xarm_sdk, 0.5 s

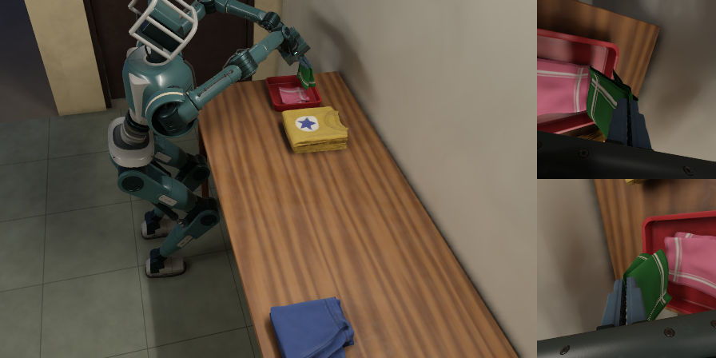R 652 96 188, 63 3 -77, -77 -7 -63, 4. L 648 191 177, 63 -12 -77, 77 1 64, 2. Base. Camera -31 -1667 1384, 21 67 -71, 97 -25 5
right.set_servo_cartesian([651.7, 95.7, 187.7, -140.8, -1.4, -85.7])
right.set_gripper_position(30)
left.set_servo_cartesian([647.8, 191.2, 177.3, 140.3, 5.6, 85.8])
left.set_gripper_position(16)
base.move(0.0, 0.0, 0.0)

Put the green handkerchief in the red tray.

right.set_servo_cartesian([668.6, 96.6, 170.3, -137.9, -3.2, -85.7])
right.set_gripper_position(49)
left.set_servo_cartesian([664.8, 193.1, 156.1, 137.5, 7.3, 85.8])
left.set_gripper_position(0)
base.move(-0.1, 0.0, 0.0)
